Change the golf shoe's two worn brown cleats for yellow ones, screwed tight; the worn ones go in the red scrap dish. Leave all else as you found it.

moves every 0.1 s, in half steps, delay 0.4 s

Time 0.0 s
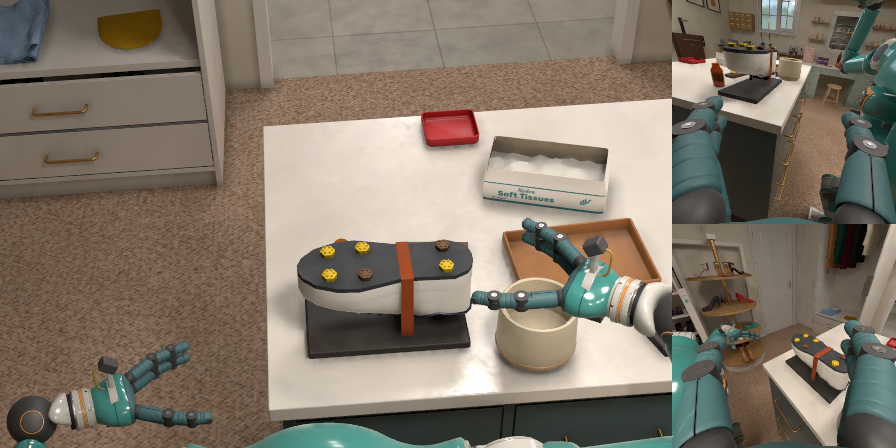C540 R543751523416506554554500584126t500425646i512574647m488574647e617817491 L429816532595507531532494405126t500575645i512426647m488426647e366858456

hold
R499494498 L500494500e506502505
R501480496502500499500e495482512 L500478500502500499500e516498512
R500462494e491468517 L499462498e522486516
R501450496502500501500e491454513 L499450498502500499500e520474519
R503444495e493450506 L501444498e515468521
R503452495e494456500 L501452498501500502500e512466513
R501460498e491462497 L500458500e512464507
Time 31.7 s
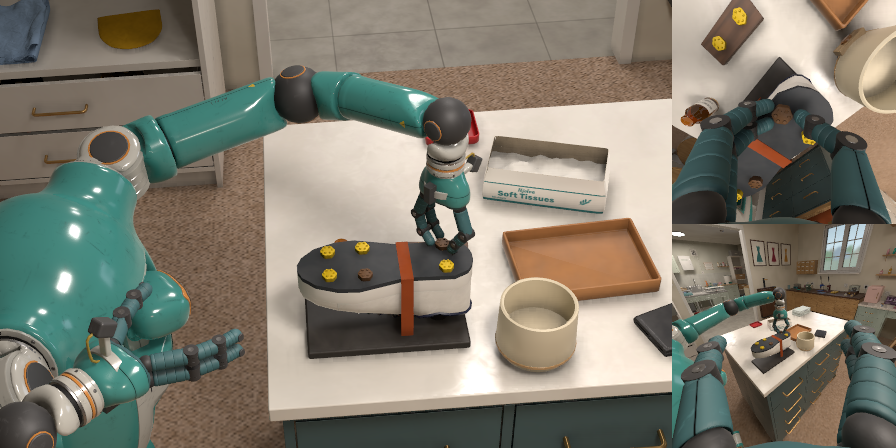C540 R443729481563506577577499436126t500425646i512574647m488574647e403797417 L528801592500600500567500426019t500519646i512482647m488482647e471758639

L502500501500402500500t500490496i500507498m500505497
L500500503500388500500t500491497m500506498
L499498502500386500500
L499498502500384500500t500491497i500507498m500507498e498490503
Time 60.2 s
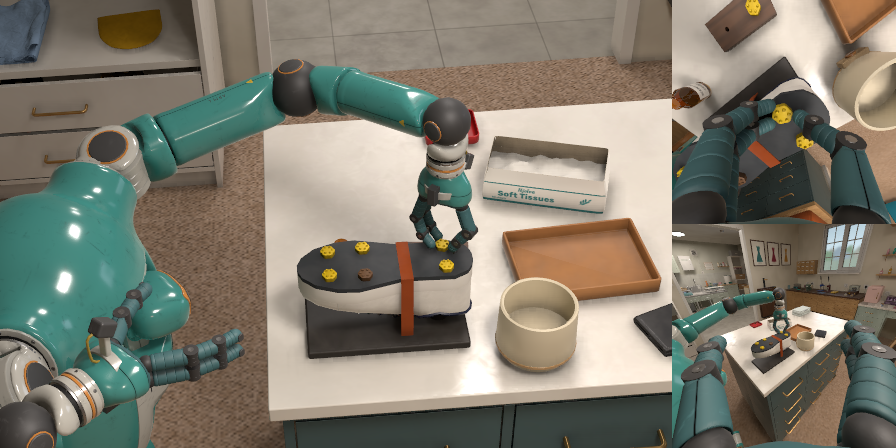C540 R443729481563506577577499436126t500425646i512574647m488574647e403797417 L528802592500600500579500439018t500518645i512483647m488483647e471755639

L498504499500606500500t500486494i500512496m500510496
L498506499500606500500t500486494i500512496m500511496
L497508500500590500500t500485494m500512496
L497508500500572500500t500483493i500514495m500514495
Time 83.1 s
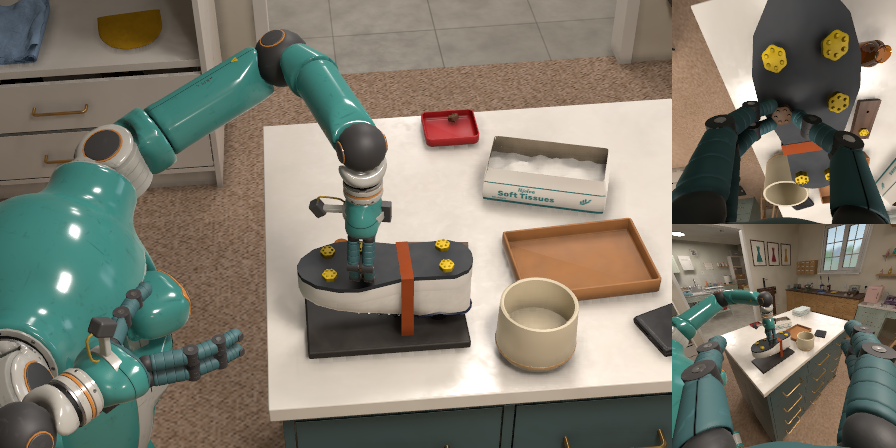C540 R443729481563506577577499436126t500425646i512574647m488574647e403797417 L495801578500600500519500598014t500516645i512485647m488485646e465745646

hold
hold
L504484511501502498500
L508470529505504494500
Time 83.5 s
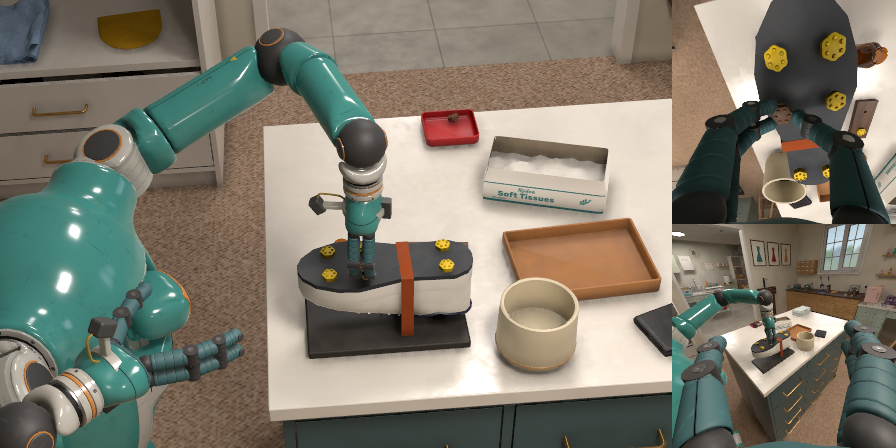C540 R443729481563506577577499436126t500425646i512574647m488574647e403797417 L495799578500600500519500598015t500516645i512485647m488484647e465744646

L515468561510516485500
L524476588513528477500
L531486606517536475500
L531494609523538475500
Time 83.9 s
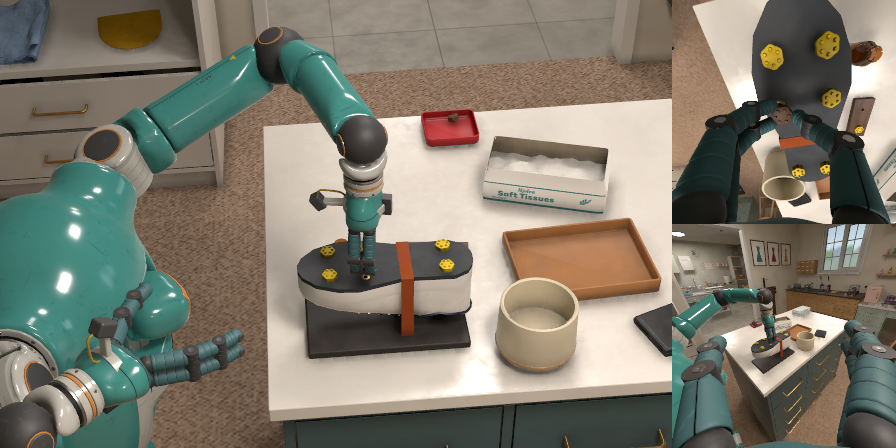C540 R443729481563506577577499436126t500425646i512574647m488574647e403797417 L496797579501600501520499598015t500516645i512485647m488484647e464744646

L532500607528540474500e447500557
L532502607533544478500e445500553
L532506607539544480500e447504547
L532508607542544485500
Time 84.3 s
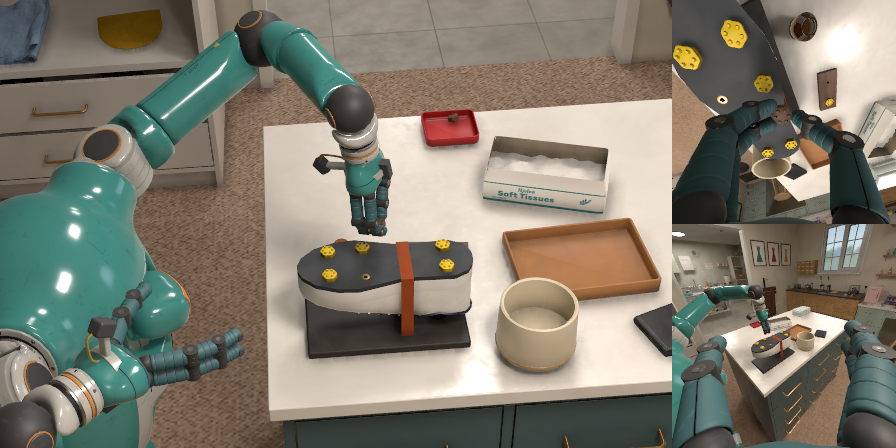C540 R443729481563506577577499437126t500425646i512574647m488574647e403797417 L502792599519598510539483590015t500516645i512485647m488484647e456742657

L532510607549544496500i500508497m500506498
L532510607552542505500t500491497i500509497
L535510607549540516500t500490496i500510496m500507497
L535510607544538528500
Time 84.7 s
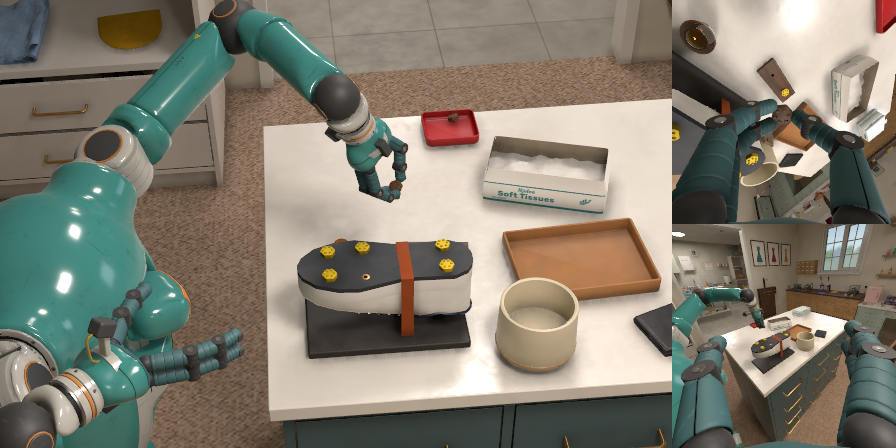C540 R443729481563506577577499436126t500425646i512574647m488574647e403797417 L510793623540588524560455566014t500516645i512485647m488484647e445742669

L535512607539538534500
L535514607534540535500
L535518607527542534500e493502505
L532518607523542531500
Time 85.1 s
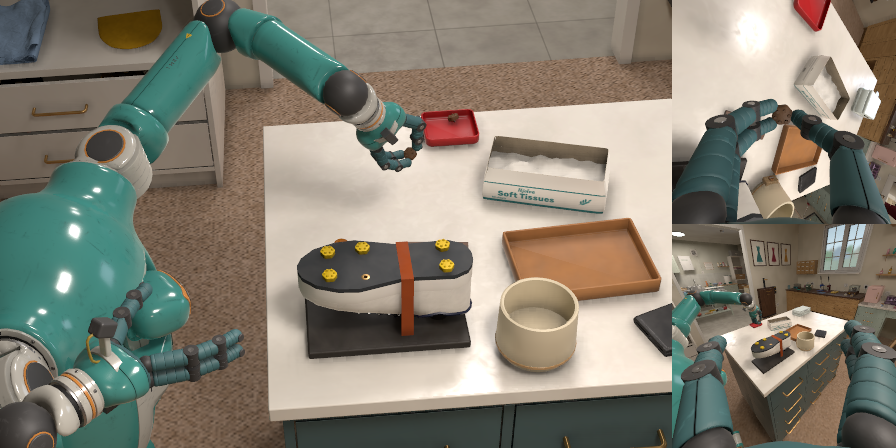C540 R443729481563506577577499436126t500425646i512574647m488574647e403797417 L518795647544580541579444524014t500516645i512485647m488485646e438745674

L532520607519544528500
L533526606518544525500
L532532605517542521500
L533540600516542515500
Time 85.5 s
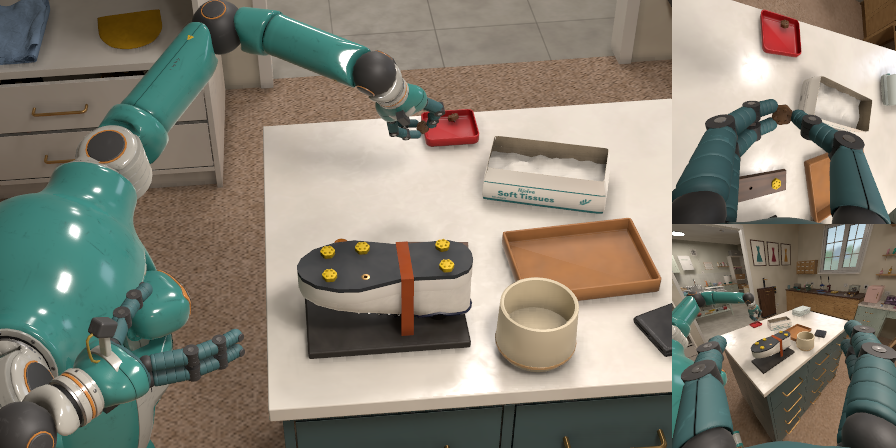C540 R443729481563507577577499436126t500425646i512574647m488574647e403797417 L526798671537580547593465487014t500516645i512485647m488485646e437746675

L531546596517540508500
L529556592519538505500
L526568582523534500500
L523580567525528497500e515534497
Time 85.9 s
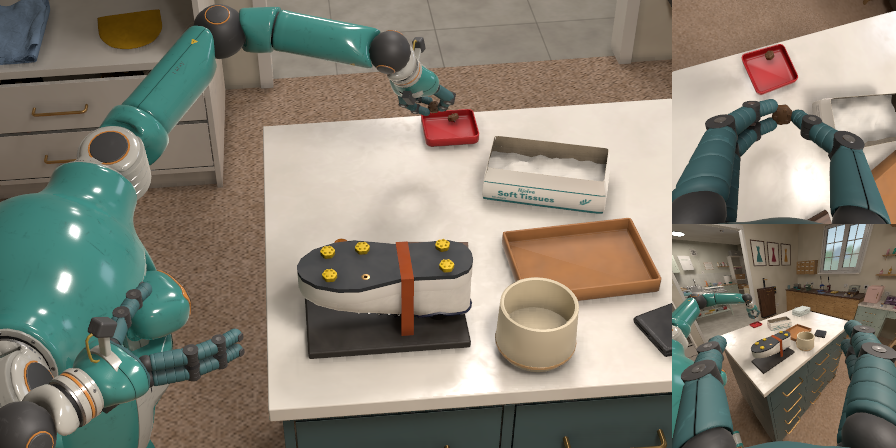C540 R443729481563506577577499436126t500425646i512574647m488574647e403797417 L533805694538581546588485455014t500516645i512485647m488485646e437749676

L515580545521520496500
L508570522512512494500
L504552508507504495500t500492497i500508497m500505498
L502532501504500495500t500494498i500507498m500504499
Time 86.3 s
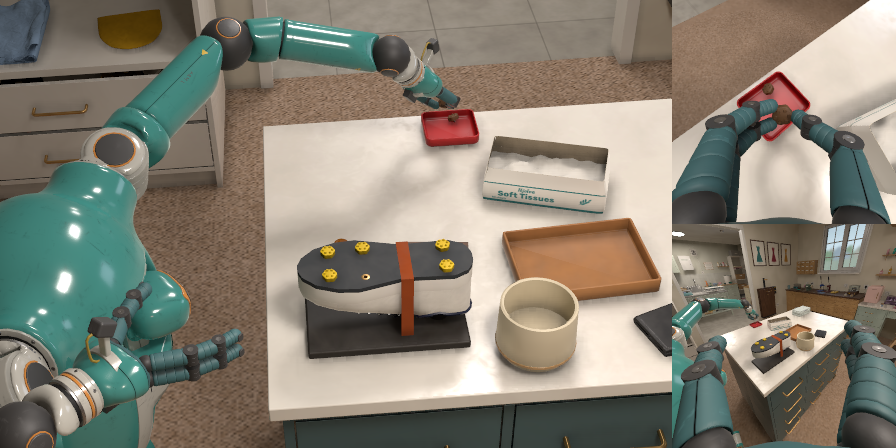C540 R443729481563506577577499436126t500425646i512574647m488574647e403797417 L539818713547575546573496432014t500516645i512485647m488485646e439755677

L501516498
Lt500493498
hold
hold
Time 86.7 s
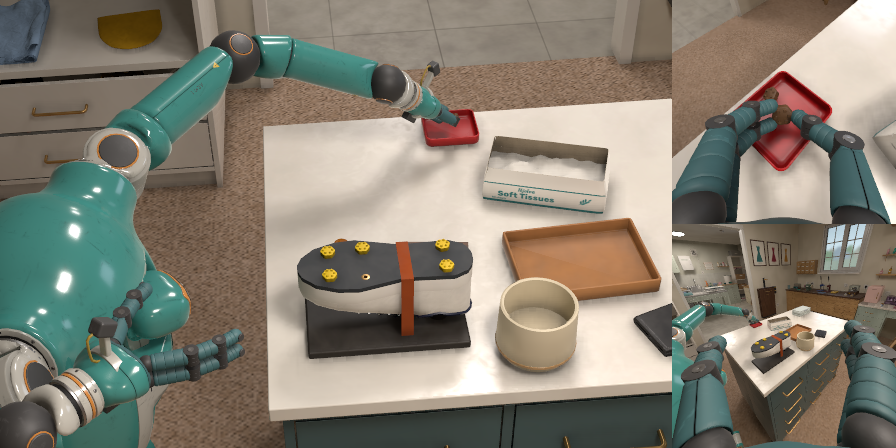C540 R443729481563507577577499436126t500425646i512574647m488574647e403797417 L541831718553569549568500427014t500516645i512485647m488485646e442762676

L501498498t500496499i500503499m500502500
L500494497t500500499i500501500m500501500
L498480496499500502500t500502500i500498500m500499500
L499464489495500503500t500503500i500497500m500497500
L497444465485494503500t500504500i500496500m500496500
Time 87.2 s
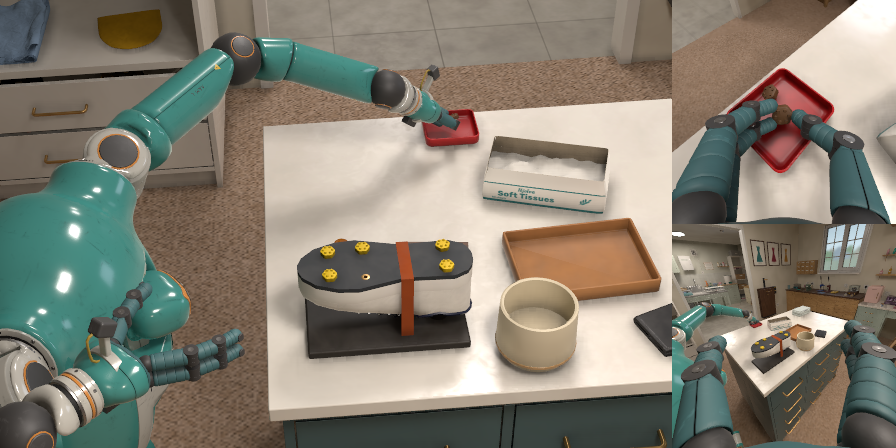C540 R443729481563506577577499436126t500425646i512574647m488574647e403797417 L541832718553569549568500427015t500516645i512485647m488485646e442763676

L497436436476486504500t500507500i500492500m500492500
L496446412474480500500t500505500m500494500
L496466399477476494500i500496500
L495480394479474488500t500501500
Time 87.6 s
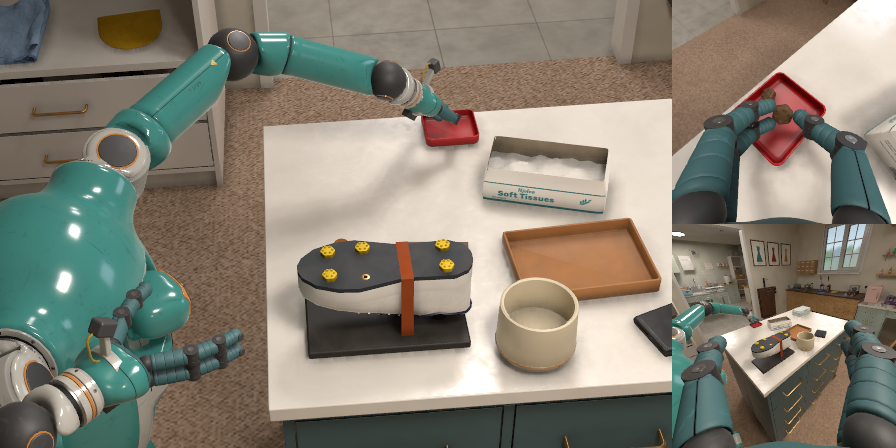C540 R443729481563506577577499436126t500425646i512574647m488574647e403797417 L541827716552571548568499427019t500519646i512483647m488483647e441761676

L495488391481472485500e506482492
L493494393479470481500
L495500391476470479500
L495504394470470489500
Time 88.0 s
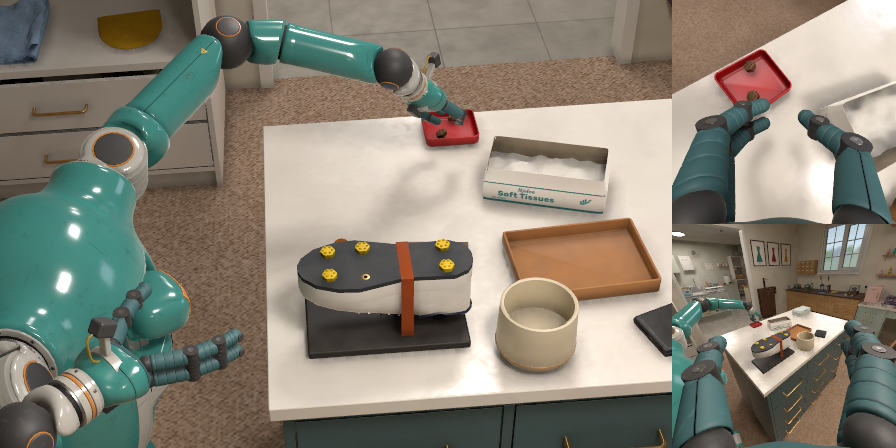C540 R443729481563506577577499436126t500425646i512574647m488574647e403797417 L540816696547578542579485440031t500524646i512476647m488476647e439754676

L497506395465470503500
L498506403464470513500
L497506411465472521500
L498508419466474524500
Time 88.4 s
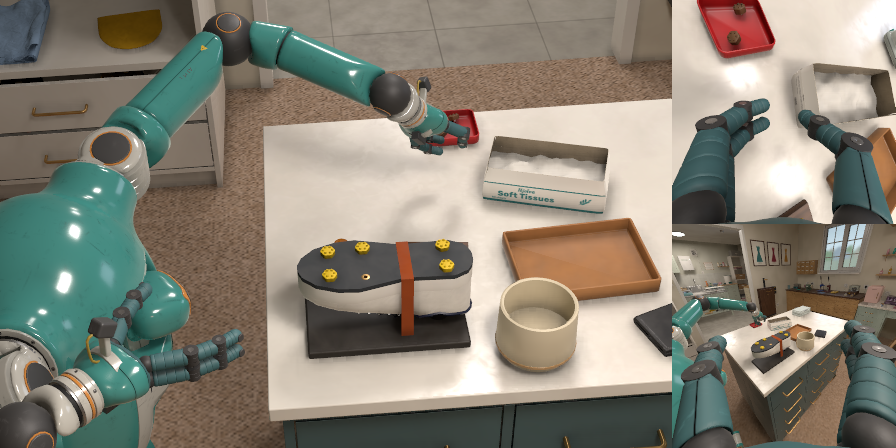C540 R443729481563506577577499436126t500425646i512574647m488574647e403797417 L538815672549578540586465463031t500525646i512476647m488476647e440752675

L499510425469476523500e546504458
L500514426470478525500e547506453
L499520428472480526500
L499532428474480526500
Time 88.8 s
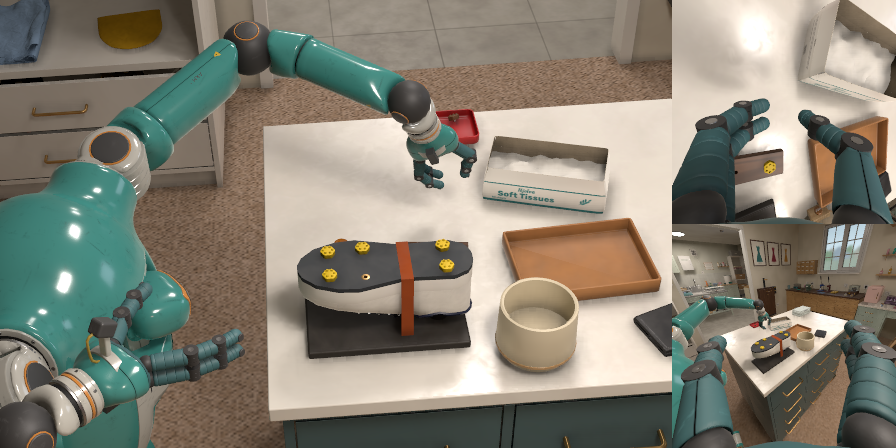C540 R443729481563506577577499436126t500425646i512574647m488574647e403797417 L536817651531591527595470492032t500525646i512476647m488476647e449753668

L498544435479480524500
L500542459486488514500
L499534482492494507500
L499518494
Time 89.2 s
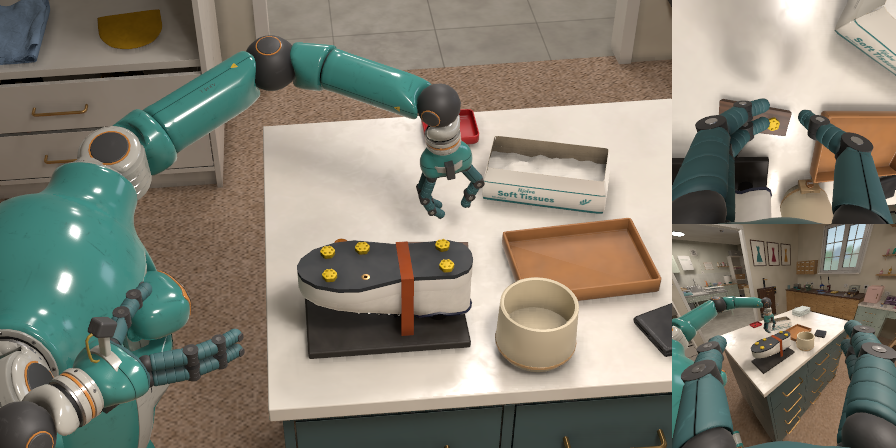C540 R443729481564506577577499436126t500425646i512574647m488574647e403797417 L536821635510599509599489513032t500525646i512476647m488476647e459755659

L500506500498500499500
hold
hold
Lt500499500i500502500m500501500
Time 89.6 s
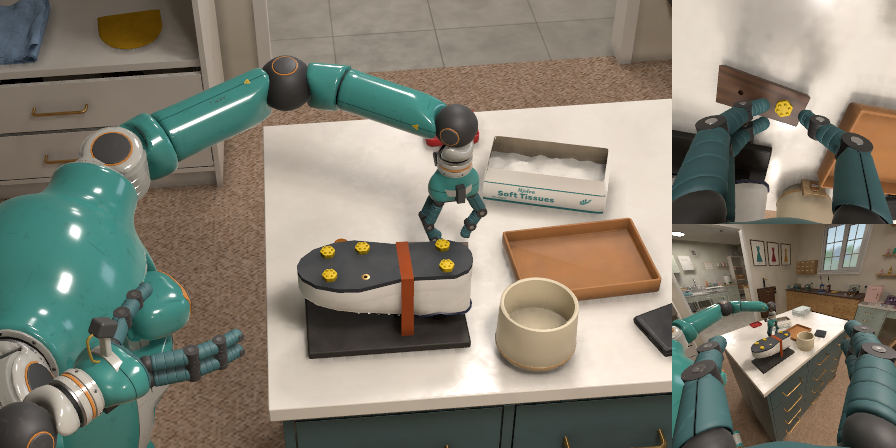C540 R443729481563506577577499436126t500425646i512574647m488574647e403797417 L535829627499600500598501522032t500525646i512476647m488476647e465761652

L501504498t500496499i500504499m500503499
L502508497t500498500i500502500m500502500
L502512497t500496499i500504499m500503499
L501512498t500500501i500499500m500501500
L500512500t500501500i500499500
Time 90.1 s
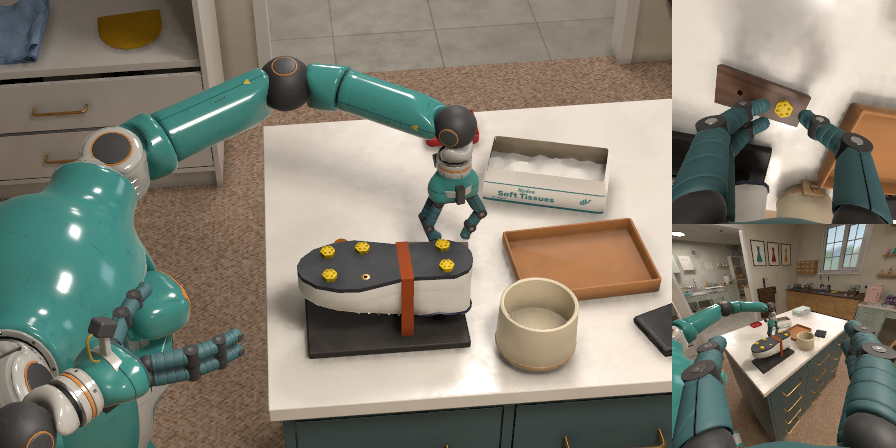C540 R443729481563506577577499436126t500425646i512574647m488574647e403797417 L535829627500600500598500522031t500525646i512476647m488476647e465761652

L500510500i500499500
L500508500
L500508500
L500510500
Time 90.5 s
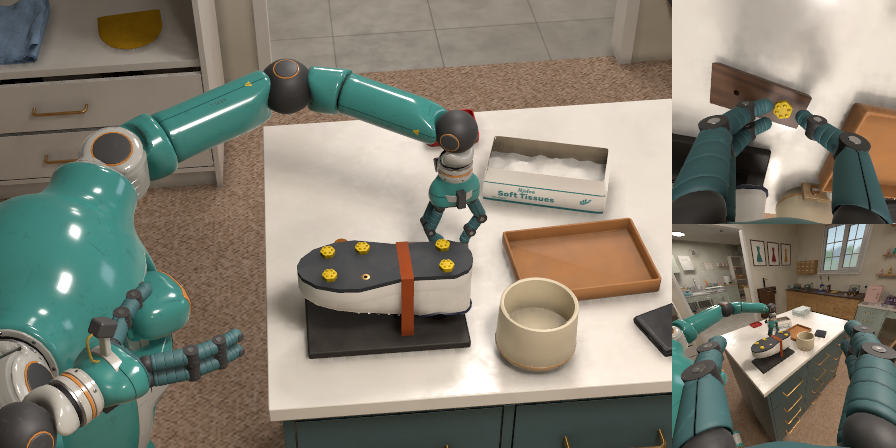C540 R443729481563506577577499436126t500425646i512574647m488574647e403797417 L535832626500600500598500522025t500521645i512480647m488479646e466762651

L500510500
L502510501
L500500500
hold
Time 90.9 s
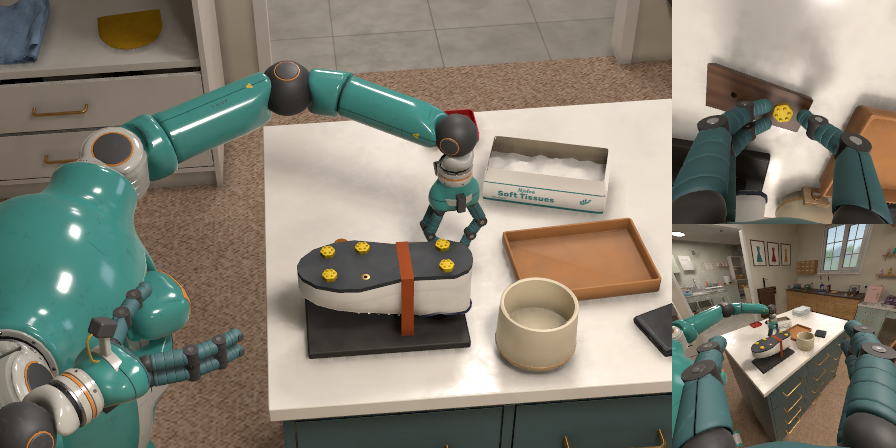C540 R443729481563506577577499436126t500425646i512574647m488574647e403797417 L535834626500600500598500522027t500523645i512479647m488479646e466763651

hold
hold
hold
hold
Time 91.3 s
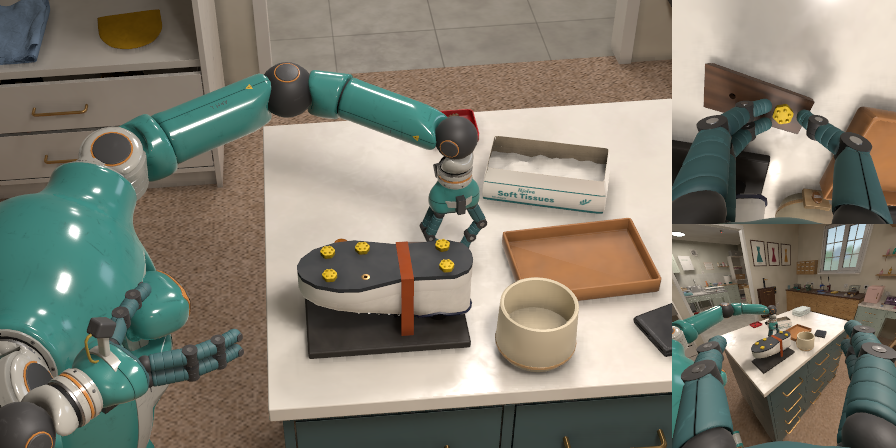C540 R443729481563506577577499436126t500425646i512574647m488574647e403797417 L535834626500600500598500522027t500523645i512479646m488479646e466764651

L502502501t500496500i500504500m500504500
hold
L501502498t500496500i500505500m500504500
Lt500496500i500505500m500504500
Lt500496500m500504500
Lt500496500i500504500m500504500
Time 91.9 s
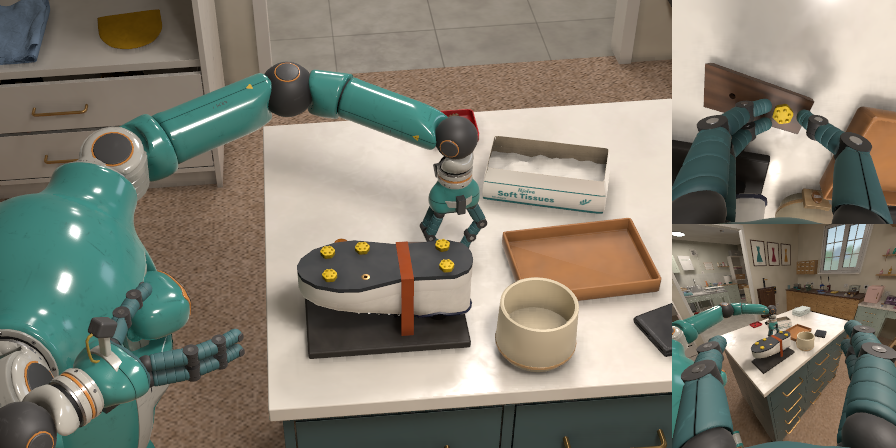C540 R443729481563506577577499436126t500425646i512574647m488574647e403797417 L535834626500600500598500522026t500522645i512479646m488479646e466764651

Lt500500501i500501500m500500501
L500502500t500496498i500503499m500503499
L500498500t500491496i500506497m500506497
L500492500t500488495i500509497m500509497
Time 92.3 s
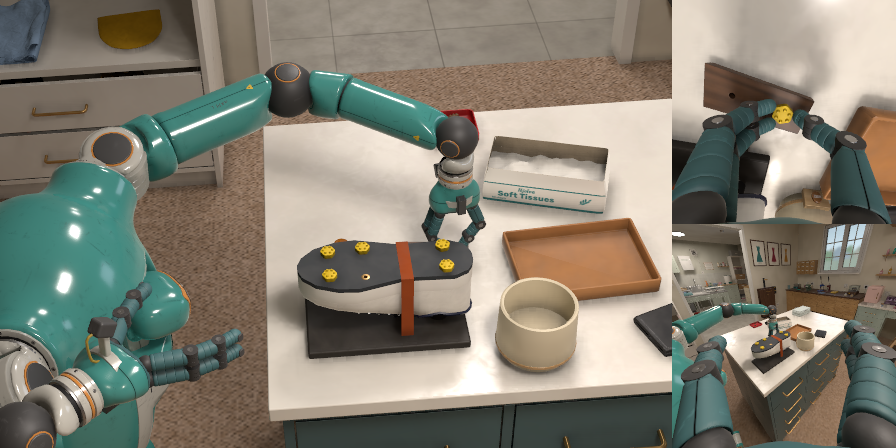C540 R443729481563506577577499436126t500425646i512574647m488574647e403797417 L535834626500600500598500522017t500518645i512484646m488484646e466764651

L500474500501498498500m500508497
L498456499501496496500m500508497
L492432494502484484500
L489414488504470473500
L482412483502466466500
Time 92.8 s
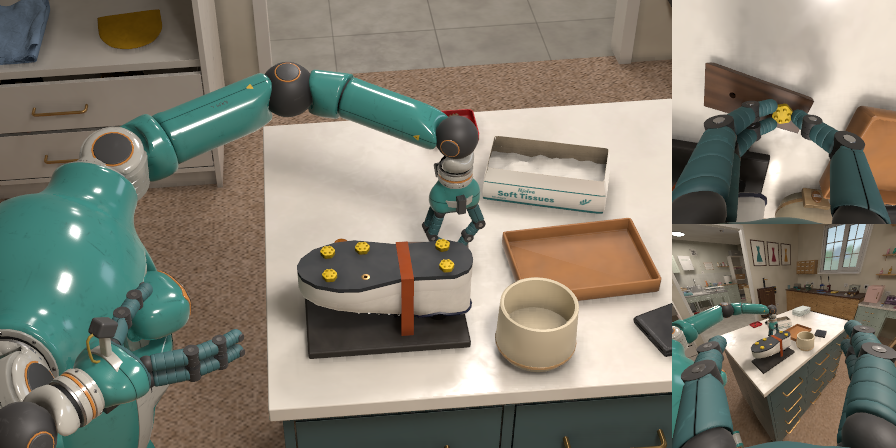C540 R443729481563507577577499436126t500425646i512574647m488574647e403797417 L536834626500600500598500522014t500516645i512485646m488485646e466763651

L477422477499464463500
L475428470496462461500
L469432462491460463500
L457436451483456463500
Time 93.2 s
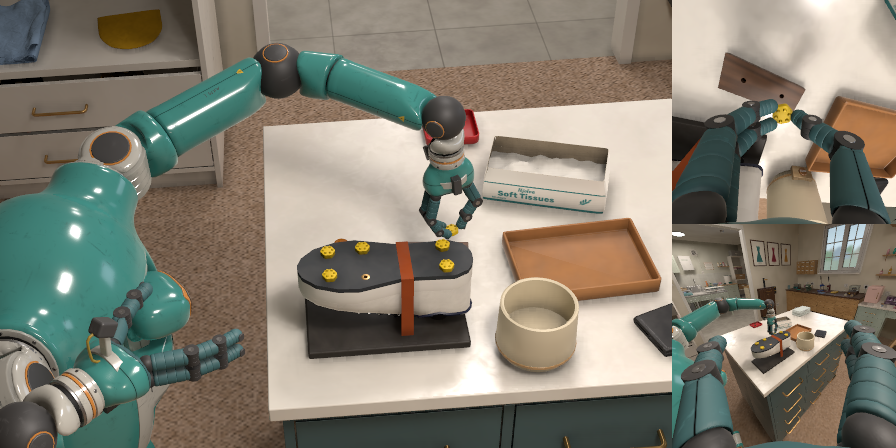C540 R443729481563506577577499436126t500425646i512574647m488574647e403797417 L535820625512599503593488534014t500516645i512485646m488485646e461755657

L449438439477450469500
L443448427472448490500
L441460420467448512500e523476467
L441470420470448528500e532474457
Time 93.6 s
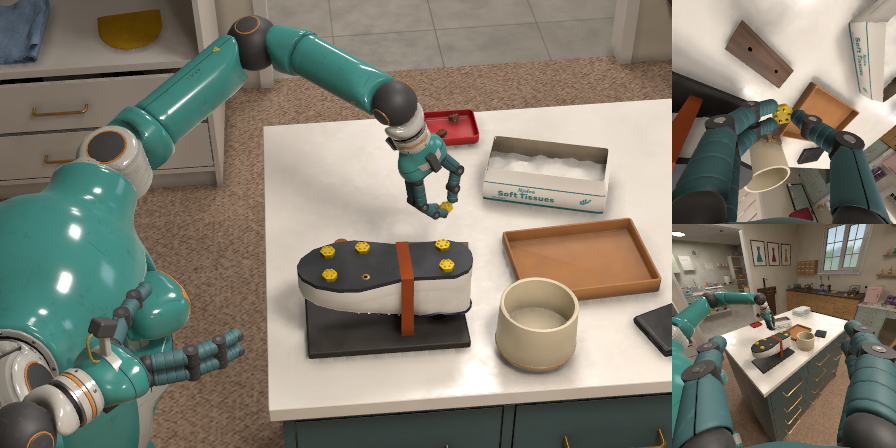C540 R443729481563506577577499437126t500425646i512574647m488574647e403797417 L529803619539592507573465558014t500516645i512485646m488485646e451747665

L443476421474450536500e537476447
L443484424479454537500
L445490425484458536500
L446504426489462537500
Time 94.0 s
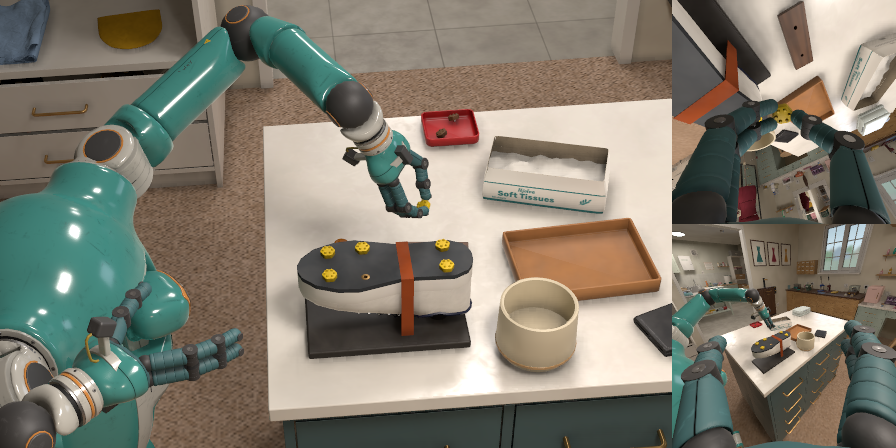C540 R443729481563506577577499436126t500425646i512574647m488574647e403797417 L517791604545589506542473587014t500516645i512485646m488485646e451742663

L451514433492468532500
L468524457495480522500
L485526480496490512500
L495518493
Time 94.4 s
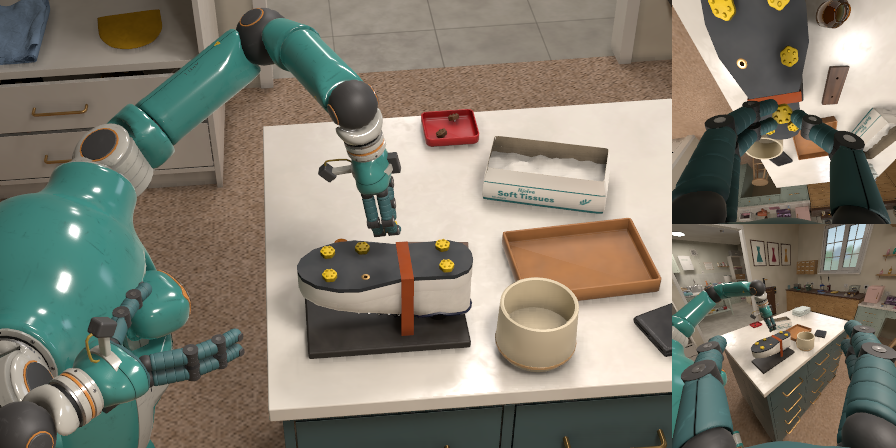C540 R443729481563507577577499436126t500425646i512574647m488574647e403797417 L504788587518598503512495599014t500516645i512485646m488485646e459738652

L500506500499500502500
hold
L500500500
L500502500t500491497m500507498
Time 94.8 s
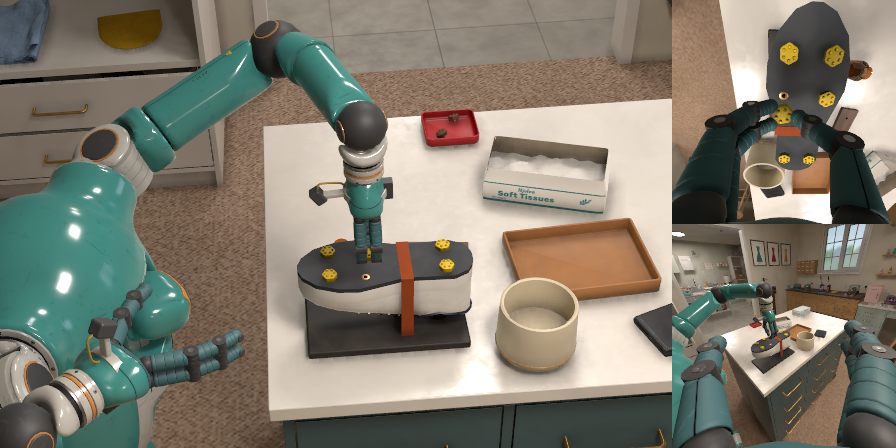C540 R443729481563506577577499436126t500425646i512574647m488574647e403797417 L496792577500600500496500600014t500516645i512485646m488485646e464740644

L498514503t500493497i500506498m500505498
L495528506t500494498i500505498m500504499
L496532505t500495498i500504499m500503499
L499526502t500496499i500503499
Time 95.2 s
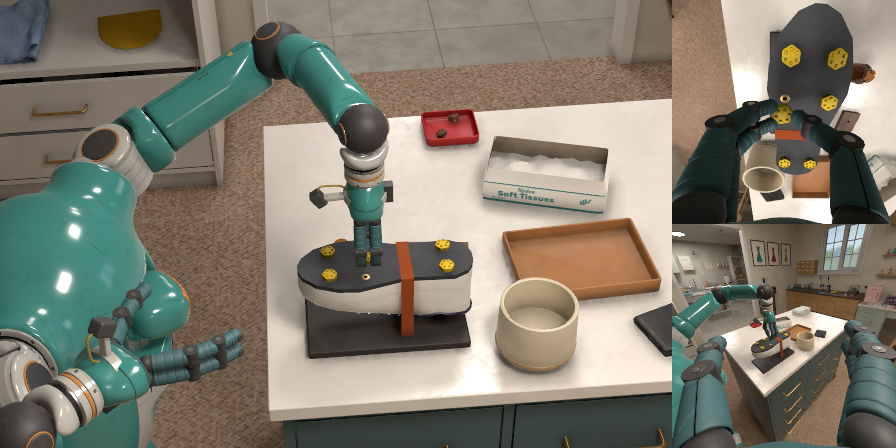C540 R443729481563506577577499436126t500425646i512574647m488574647e403797417 L496793577500600500496500600014t500516645i512485646m488485646e464740645

L500518500m500503499
L500510500t500496499i500503499m500502499
L500506500t500496499i500502499
L500506500
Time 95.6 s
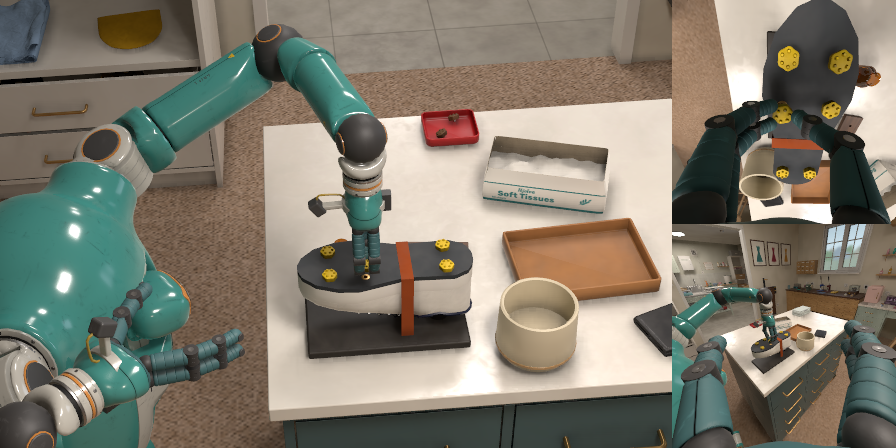C540 R443729481563506577577499436126t500425646i512574647m488574647e403797417 L495798578500600500496500600015t500517645i512485646m488485646e464742646

L500506500500506500500t500497499m500502500
L502504501501516498500
L502502501501534498500m500503499
L502502501500554500500
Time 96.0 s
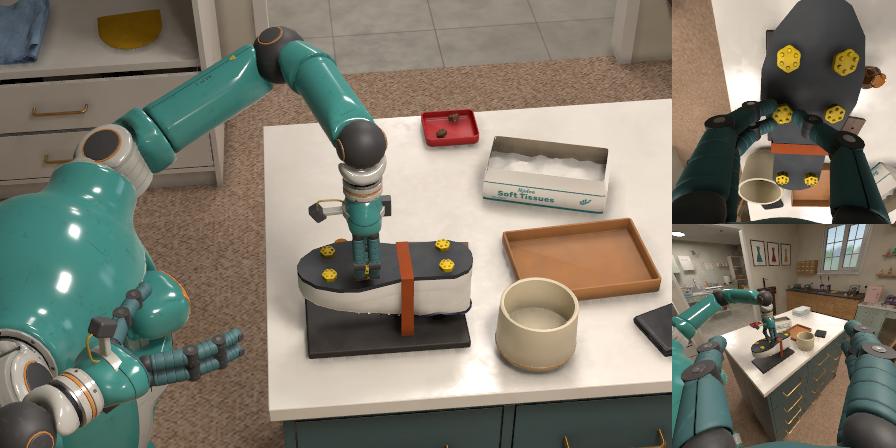C540 R443729481563506577577499436126t500425646i512574647m488574647e403797417 L495800578500600500496500600015t500517646i512485646m488485646e464744646

L503502500500578500500e503504500
L503502500500598500500
L501502498500608500500
L501502498500610500500
